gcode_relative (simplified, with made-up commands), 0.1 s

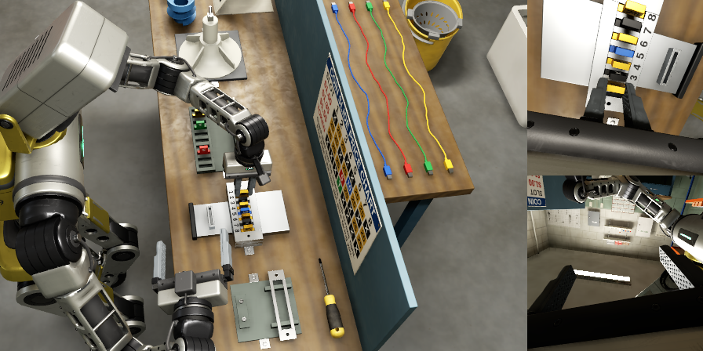R 300 -255 1195, 11 99 -7, -94 8 -33, 110. L 454 11 895, -7 -17 -98, -100 1 7, 21. Base. Camera 269 -711 2166, 16 51 -85, 98 -18 8

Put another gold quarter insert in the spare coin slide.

T2 G91 G1 X-0.8 Y1.2 Z-1.0 A-1.2 B-0.6 C-0.5 S0.0
